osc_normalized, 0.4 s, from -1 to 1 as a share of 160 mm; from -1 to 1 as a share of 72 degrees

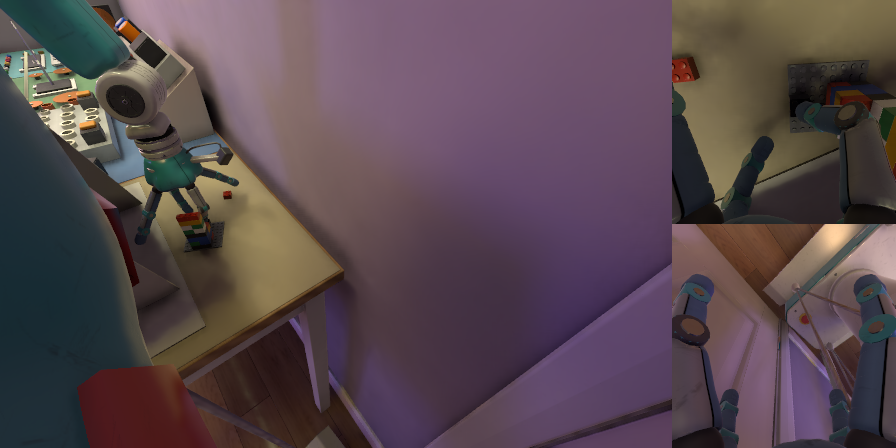R 122 -222 671, -1 0 -100, 0 100 0, 126, tips 0 -73 123, 72 0 123, 0 72 123, -72 0 123. L 208 523 828, 1 -7 -100, 18 -98 7, 30, tips 0 22 123, 96 0 108, 0 -22 123, -96 0 108. Base. Head 47 45. Camera 131 60 1191, 48 52 -71, 73 -68 0

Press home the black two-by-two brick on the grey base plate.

[0.000, 0.000, 0.000, 0.000, 0.000, 0.000, -1.00, 0.000, 0.000, 0.000, 0.000, 0.000, 0.000, 0.000, 0.000, 0.000, 0.000, 0.000, 0.000, -0.006, -0.001, -0.020, 0.000, 0.000, 0.000, 0.52, 0.000, -0.007, 0.000, 0.000, 0.000, 0.000, 0.000, 0.000, 0.000, 0.000, 0.000, 0.000, 0.000, 0.000, 0.000, 0.000, 0.000]
